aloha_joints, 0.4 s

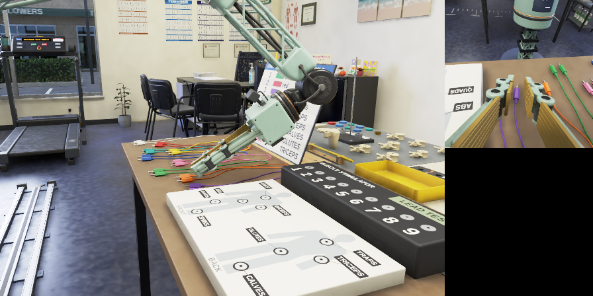R joints 20 74 60 -3 101 -3, 709 -267 840, -79 23 -57, 28 96 0, 20. Torso joints 164. Base. Camera 454 -1122 1117, 33 91 -25, 94 -34 0
[0.349, 1.289, 1.054, -0.058, 1.757, -0.050, 0.12, 0.164, 0.000, 0.000, 0.000]

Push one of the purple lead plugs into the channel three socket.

[0.347, 1.328, 1.031, -0.065, 1.741, -0.056, 0.12, 0.164, 0.000, 0.000, 0.000]
